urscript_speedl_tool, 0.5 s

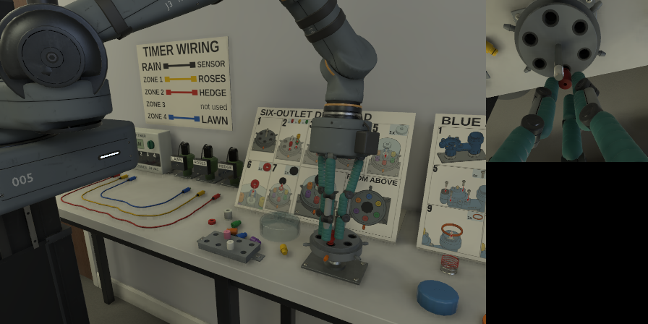R 144 291 530, -12 97 -19, 99 11 -4, 19. Base. Camera 388, -1 28 96, 100 4 0

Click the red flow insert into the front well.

speedl(in_tool([0.003, 0.002, 0.014, 0.00, 0.00, 0.00]), a=5)
rq_move(220)
set_base([0.000, 0.000, 0.000])
